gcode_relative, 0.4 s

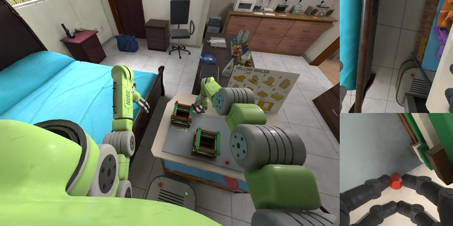R 669 -53 36, 0 0 -100, 49 87 0, 10, tips 18 -13 146, 18 13 146, -18 6 143, -18 -5 143. L 471 348 164, 0 0 -100, 18 -98 0, 126, tips 18 74 147, 18 -74 147, -18 -74 147, -18 74 147. Base. Camera 105 21 735, 56 16 -82, 27 -96 0

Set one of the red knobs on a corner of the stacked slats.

T1 G91 G1 X16.0 Y4.1 Z57.1 A-0.1 B-0.1 C-6.8 S0.0
